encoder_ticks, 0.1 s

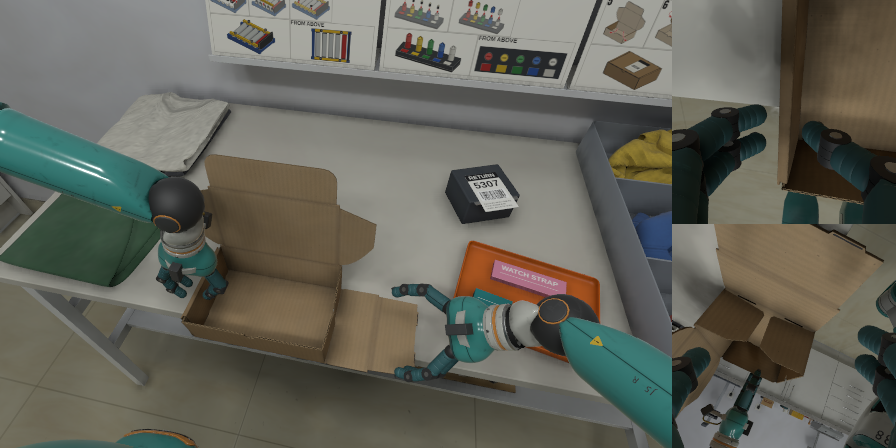R joints 58 108 -53 118 -28 44 -29, 414 -261 895, 13 74 -66, -88 -23 -42, 107, tips 0 -64 146, 12 60 147, -12 61 147. L joints 138 51 -112 115 -73 70 -9, 425 109 883, 1 18 -98, -2 -98 -18, 25, tips 0 22 145, 12 -20 147, -12 -21 147. Torso joints 403. Base. Camera 125 -212 1477, 64 14 -76, 20 -98 -1
2706,3277,1442,3391,1729,2548,1716,107,0,-64,146,12,60,147,-12,61,147,3623,2625,776,3359,1213,2842,1949,25,0,22,145,12,-20,147,-12,-21,147,403,0,0,2048

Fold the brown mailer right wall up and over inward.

2679,3331,1423,3425,1801,2505,1548,100,0,-61,146,12,55,147,-12,56,147,3651,2645,795,3354,1258,2841,1923,32,0,26,145,12,-24,147,-12,-25,147,404,0,0,2048
